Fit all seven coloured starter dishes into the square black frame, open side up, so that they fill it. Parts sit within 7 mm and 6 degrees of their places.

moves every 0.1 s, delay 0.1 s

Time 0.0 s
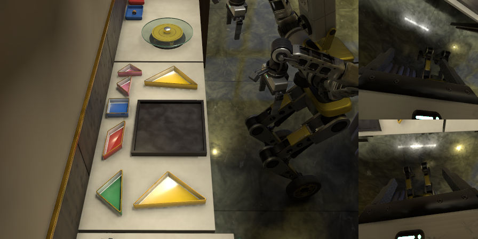C547 R558703567500600500482500598110e599666623 L579709466500600500481500598110e647676456

hold
R500498500 L500498500
R500492500e500492500 L500492500e500492500
R500484500e500483500 L500484500e500483500
R500478500e500478500 L500478500e500478500
R500474500e500478498 L500474500e499477502
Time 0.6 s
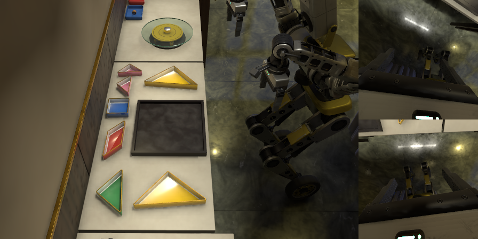C547 R558696567500600500482500598110e599660623 L579703466500600500481500598110e647670456

R500475500e500479498 L500474500e499478502
R500479500e500480500 L500478500e500480500
R500481500e500480501 L500482500e500480499
R500481500e500480501 L500482500e500480499
R500480500e500480500 L500480500e500480500
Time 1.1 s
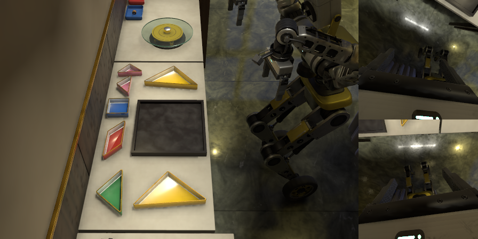C547 R558684567500600500482500598110e599649623 L579690466500600500481500598110e646659456

R500479500e500480500 L500480500e500480500
R500482500e500480501 L500482500e500480499
R500488500e500481502 L500488500e501483498
L500495500
hold
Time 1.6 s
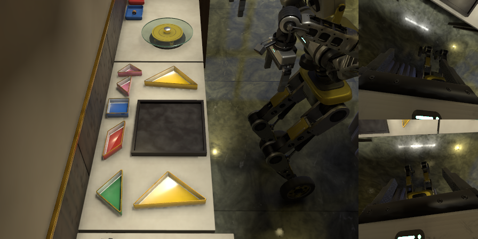C547 R558676567500600500482500598110e599639623 L579683466500600500481500598110e647650456

hold
hold
hold
B500500501
B503500506
B509500516
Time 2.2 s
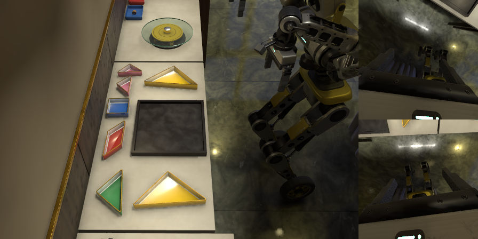C547 R558676566500600500481500598110e599640623 L579683465500600500481500598110e647650456

B515500528
L499501499 B520501538
R500500499 B524501547
L501500499 B528501556
B532502563
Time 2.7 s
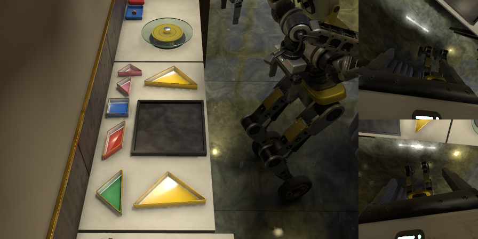C547 R547676548500600500467500594110e579640610 L584683451500600500466500594110e653650452

R499500499 B536503569
B538503574
R500500499 L500500499 B539503577
B540503578
L501500500 B540503578
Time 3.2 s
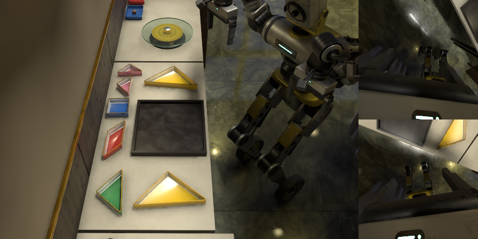C547 R536676510500600500442500581110e549640579 L599683428500600500441500581110e664650448

R500500499 B539502576
B537502573
B534502568
B531502562
B528502555
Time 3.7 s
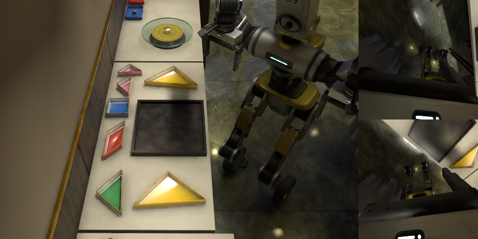C547 R536676473500600500422500563110e530640543 L618683411500600500421500562110e676650448

R500500501 B524501546
L499500500 B519501536
B513500526
B508500516
R499499502 L499499501 B503500505
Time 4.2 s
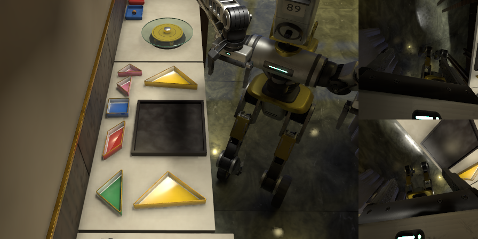C547 R539676456500600500415500552110e525640524 L629683404500600500414500552110e681650449

B502500494
R500500501 B505500484
B509500474
R499501499 B513500465
L499500499 B517499456
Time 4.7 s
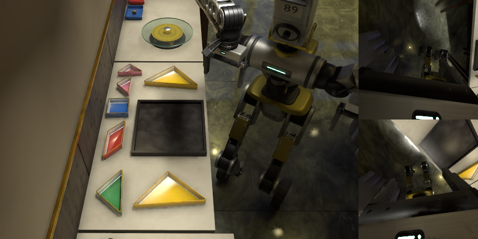C547 R532676458500600500419500558110e523640528 L618683400500600500418500558110e673650440

B520499448
R498500500 B522499441
B523499435
L499500500 B525498429
B527498425
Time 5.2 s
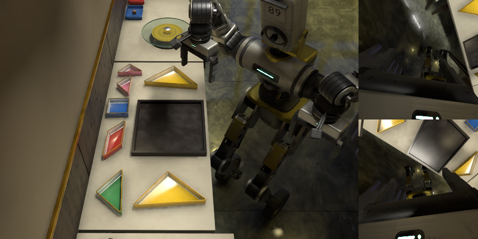C547 R510676469500600500434500575110e517640538 L580683392500600500434500575110e643650418

B528498422
B529498421
B529498420
B528498421
B527498423
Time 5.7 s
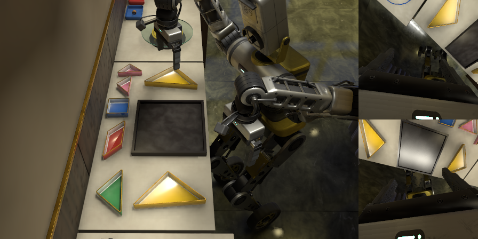C547 R487676489500600500460500592110e514640553 L530683395500600500459500591110e599650401

B527498426
B525498431
B523498436
B521499443
B518499450
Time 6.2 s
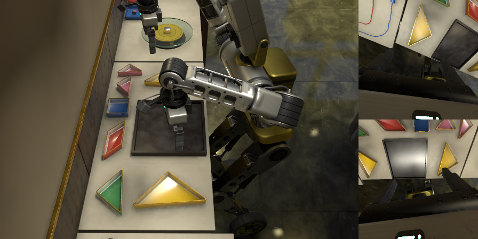C547 R472676511500600500484500599110e515640566 L490683409500600500484500599110e558650398

L501500499 B515500458
B512500467
R501500499 B508500477
B505500486
R501500499 L502500499
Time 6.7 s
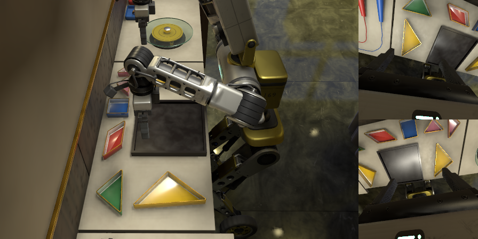C547 R468676522500600500496500600110e517640572 L474683418500600500495500600110e541650399

hold
hold
hold
hold
R491507495500500500460e490505497 L505510494500498500460
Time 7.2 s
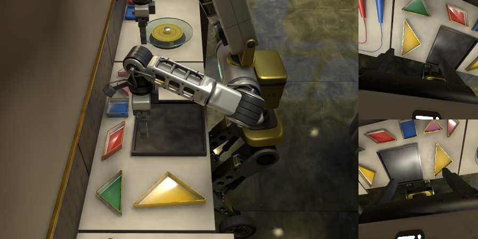C547 R468676522500600500496500600110e517640571 L475683418500600500495500600110e541650399

R483515490500500500460e480511494 L511521488500495500460
R477527486500500500460 L516531482500493500460
R475535486500500500460 L519538479500492500460
R475541487500500500466 L520542477500491500468
R476544487e481514489 L519544476500491499500
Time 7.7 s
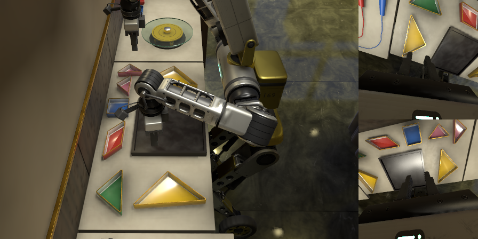C547 R456692515500600500496500600025e505647567 L483700408500600500482500598024e551661387

R478546488e482514489 L518545478500491499500
R480547488e482516489 L517545479500491500500
R481546489 L515545480500491500500
R482545490 L513545480500491500500e514544485
R484542491e480525495 L509543483499492499500e513532491
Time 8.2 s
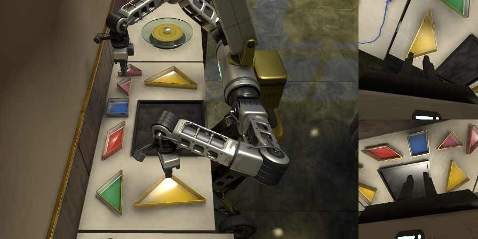C547 R445717509501600500496500600025e495656561 L492725397500600501465499594024e560684375

R486540492 L506541486499493499500e513510498
R485541493 L502542487500493500500
R485544492 L495544487500491500500
R486542492 L486539491500492499500e484531494
R489533494 L479525500500494499500e475560493
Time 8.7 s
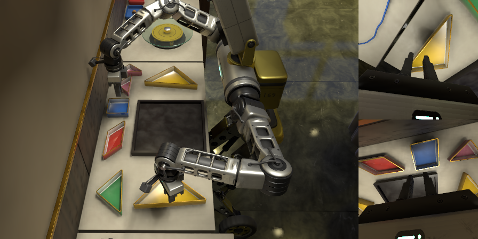C547 R437740505501600500496500600025e486671556 L490748390500600500452500588024e560693374

R492523496e491518496 L476512505500494500500e468572498
R493520496e492519498 L475507507500494501500e465561506
R493521497 L467506513499494500500e456545512
R493521497 L459507519499493500500e451529515
R495516497 L453505523500492500500e449513517
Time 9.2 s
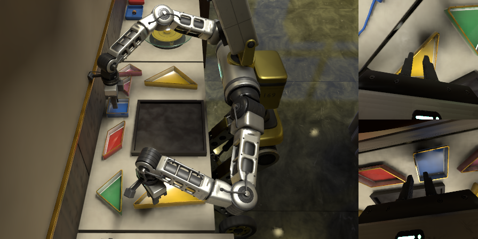C547 R433753502500600500496500600025e482680553 L473753396500600500442500581024e538722378

L453504525500491500500e452502518
R500501500 L453503526500491501500e455495519
L453503527500491501500e457490521
L455502525500491501500e460487522
L459501523500492501500e464490524
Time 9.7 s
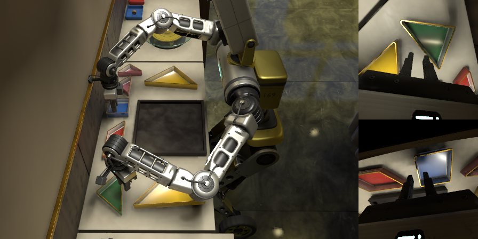C547 R432755502500600500496500600025e481681552 L448754410501600500429501571024e513719389

L466501520500493501500
L473501516500494501500
L484501510
L494500503
L499500500
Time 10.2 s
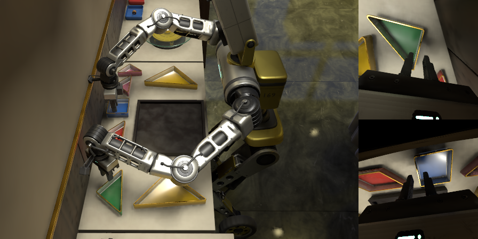C547 R433755502500600500496500600025e481681552 L436755417500600499424501564024e503718398

hold
hold
R501505499500501500500
R503512499500503500500
R503519499
R502522499
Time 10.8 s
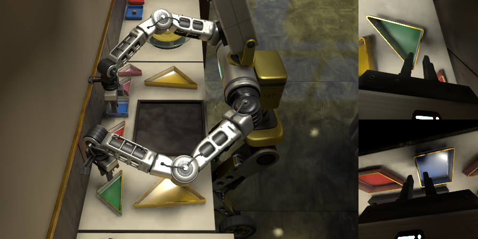C547 R433758502500600500498500600025e481683552 L436755417500600500424500565024e503718398

R501519499
R500513500
R499506500
hold
R500500500
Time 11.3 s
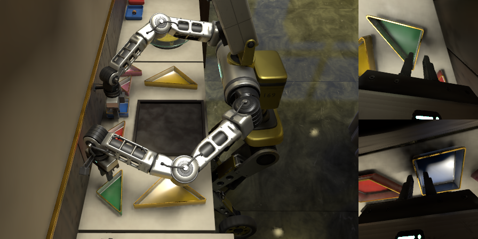C547 R433765502500600500499500600025e480687552 L436755417500600500424500565024e503718398

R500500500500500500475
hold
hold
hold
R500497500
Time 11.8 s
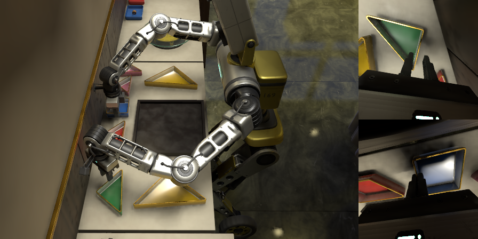C547 R433765502500600500499500600003e480687551 L436755417500600500424500565024e503718398

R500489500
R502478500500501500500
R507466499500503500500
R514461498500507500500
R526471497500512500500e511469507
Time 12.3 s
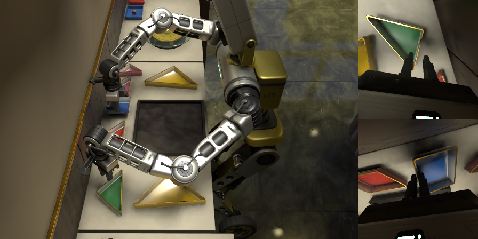C547 R437752501500600499504501600010e482678554 L436755417500600500424500565024e503718398

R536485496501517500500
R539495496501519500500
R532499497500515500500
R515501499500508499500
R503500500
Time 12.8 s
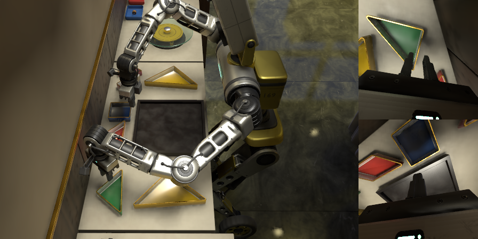C547 R453748499499600500530500595000e488667557 L436754417500600500424500565024e503718398

hold
hold
R491500498500496500524
R481500496500492500500
R471501494500488500500
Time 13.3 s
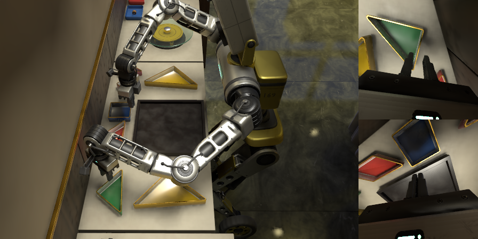C547 R449748499500600500525500597025e486670555 L436755417500600500424500565024e503718398

R465501493500486500500
R465505494500486500500
R469510494500487500500
R478514495500490501500
R486515497500494501500
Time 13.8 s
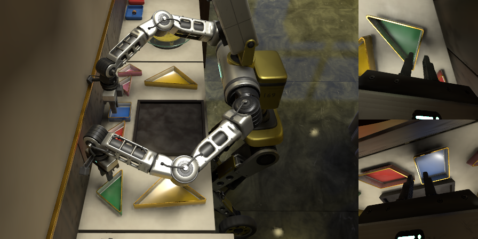C547 R432752495501600500501500600024e482684546 L436755417500600500424500565024e503718398

R494510499
R498503500
hold
hold
R502508501
R504516501
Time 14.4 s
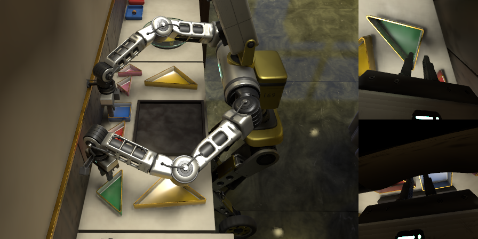C547 R430755495500600500499500600024e481686545 L436755417500600500424500565024e503718398

R503521500
R501521500
R500517500
R499510500
R499504500e501499497
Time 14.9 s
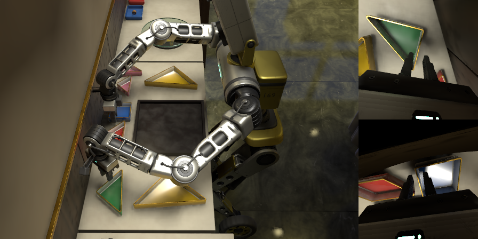C547 R432765495500600500499500600024e480691545 L436755417500600500424500565024e503718398

R500501500500499500500
hold
R500500500500500500476
R500500500
hold
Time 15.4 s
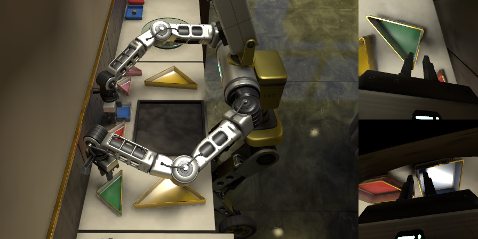C547 R431765495500600500499500600004e480690544 L436755417500600500424500565024e503718398

hold
R500498500
R500490500
R501479500
R506467501500503500500
R513461501500507500500
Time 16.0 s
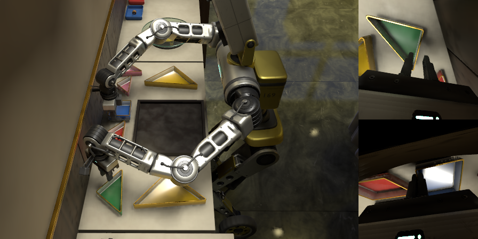C547 R432759495500600500499500600003e481685546 L436755417500600500424500565024e503718398

R524469502500512500500
R534483503500516500500
R539493503500518499500e511472515
R539498503500519499500e512474511
R538500504500519499500
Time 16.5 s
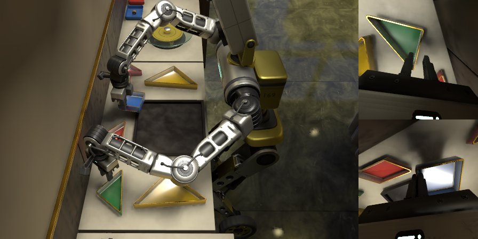C547 R448748496500600500526500597003e487669554 L436755417500600500424500565024e503718398

R538500504500519500500
R538500503501519500500
R538500503501519499500
R536501503500518499500e515480499
R533502503500516499500
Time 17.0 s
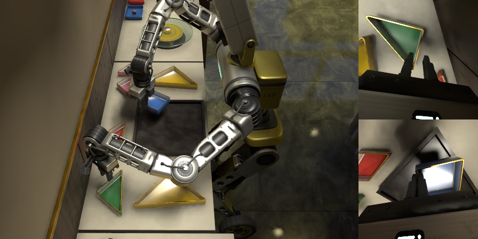C547 R469748498500600500558500581003e494657557 L436755417500600500424500565024e503718398

R525506502500512500500
R517510501500509500500
R509507501
hold
R500499500500500499500
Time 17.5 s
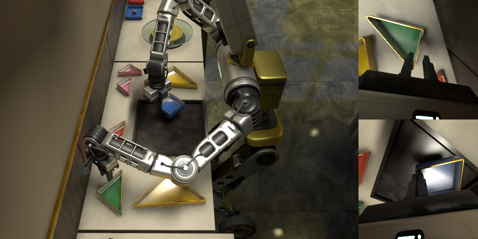C547 R479752499499600500571501570003e497654555 L436755417500600500424500565024e503718398

hold
R500500500
R500503500 L502503501
R501507499 L503508503
R501511499 L502513502
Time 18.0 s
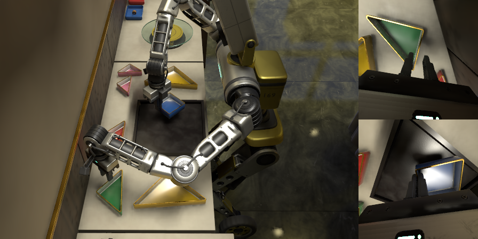C547 R479753499500600500571500570003e496655554 L436756418500600500424500565024e504719398

R500514500 L501515500
R500517501 L500515500
R500516500 L500513500
R500512500 L500509500
R500508500 L500505499
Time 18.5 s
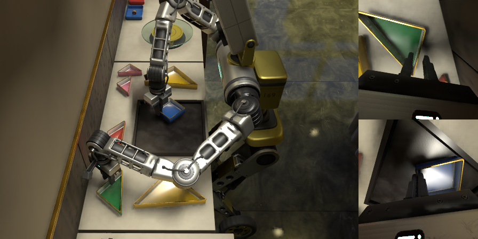C547 R479761499500600500571500570003e493659551 L437763418500600500424500565024e505722398

hold
hold
hold
R500501500500501501522 L500500500500500500476
hold
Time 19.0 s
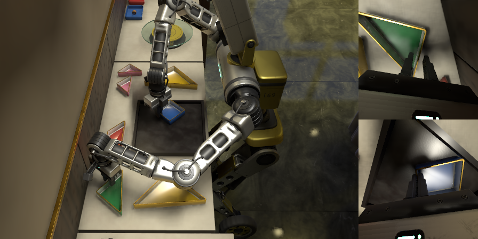C547 R479762499500600500571500570005e493659550 L437764418500600500424500565024e505722398

R500500500500500500500
hold
R500494500 L500495500
R500483500e507490505 L500486500
R495476508500503500500 L501473504
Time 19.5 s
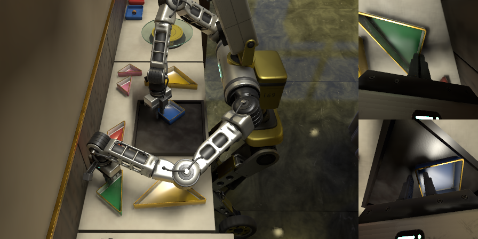C547 R479760499500600500572500570025e495657551 L437763418500600500424500565003e504721398

R486476521500509500500 L503463509500502500500e496481499
R478482533500514500500e502497535 L507466521500506500500e496476498
R474490538500517500500e495508543 L512476535500509500500e497477498
R472497540500518500500e492518547 L516487545500511500500e495484502
R472500541500518500500e493523547 L517495549500512499500e493489506
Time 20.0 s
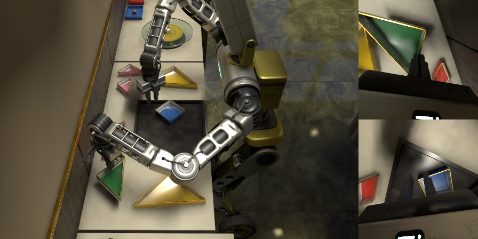C547 R469751513500600500585500552025e495659571 L441747430499600500430500572003e503711397

R472500541500518500500e495525544 L517499550500512499500e491492510
R472500541500517500500e497527541 L517499550500512500500e489496513
R472500541501517500500e499529538 L517500550500513500500e487498516
R472500541501518501500e502525531 L517500549500513500500e486492518
R473501539500517501500e504519524 L517499549500512500500e485492521
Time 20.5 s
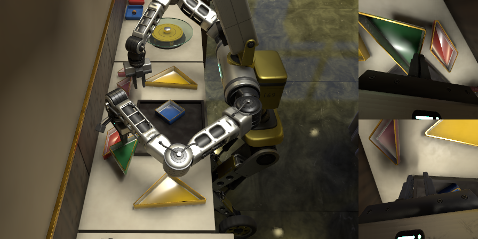C547 R454751536500600500598500521025e494673593 L450747457500600500449500586003e496708405

R476503536500516500500e503517518 L517499549500512499500e484496525
R480506529500513500500e501514512 L517500549500512499500e484499528
R485509521501509500500 L517500549500512500500e485500529
R492508512501505500500 L517499549500512500500e485499534
R497504505 L517499549500512500500e486500537
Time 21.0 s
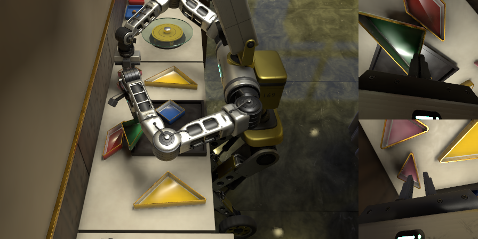C547 R443754552501600500600499497025e494679599 L460747484500600500470500595003e488706421

L517500549500512500500e488499538
L517500548500512500500e490497539
L516500547500512500500
L515502544500511500500
L512505535501509500500
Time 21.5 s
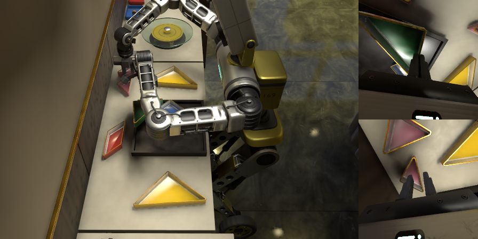C547 R443754553500600500600500496025e495680599 L470747510500600499492501600003e483706443

L509509525501506500500
L505508515500504500500
hold
hold
hold
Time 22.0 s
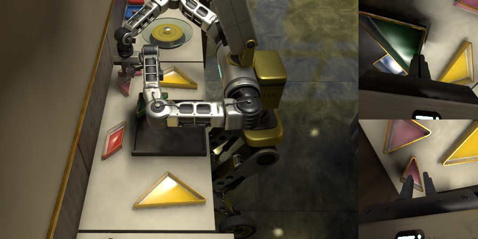C547 R443754553500600500600500496025e494680599 L473750520500600500501500600003e483707449

hold
R501504501 L500503501
R501509501 L500507501
R500513501 L500511500
R500515500 L500515500
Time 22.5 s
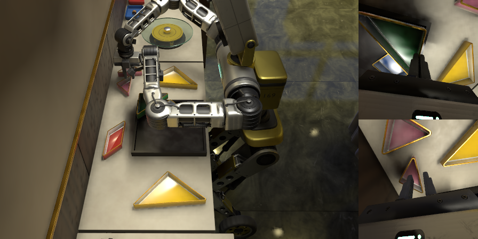C547 R443757553500600500600500496025e494681599 L473753520500600500501500600003e483709449

R500516500e497513503 L500517500500499501500
R500514500e498513504 L500516500
R500509500e499507502 L500512500
R500505500 L500507499
L500503500
